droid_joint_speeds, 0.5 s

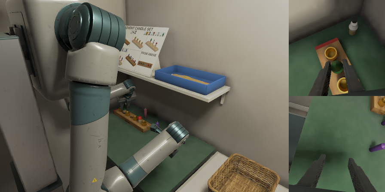R joints -20 8 11 125 40 -96 -92, 336 -213 97, 18 47 -87, 98 1 21, 59. L joints 10 8 -13 94 -20 -99 81, 544 342 68, 14 48 -87, 96 -29 0, 30. Torso joints 914. Base. Camera -149 -649 705, 61 68 -41, 74 -67 0

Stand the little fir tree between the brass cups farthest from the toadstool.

[0.00, 0.00, 0.00, 0.00, 0.00, 0.00, 0.00, 0.54, 0.00, 0.00, 0.00, -0.02, 0.00, 0.02, 0.01, 1.00, 0.000, 0.000, 0.000, 0.000]
